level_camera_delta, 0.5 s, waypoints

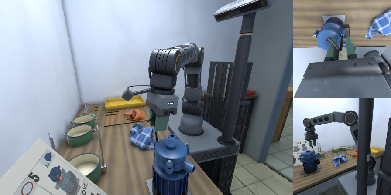R 31 204 366, -11 99 -3, -42 -2 91, 24. Base. Camera 445, -1 30 95, 100 2 0

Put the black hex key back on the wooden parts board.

R511500497499539521500 B500500500
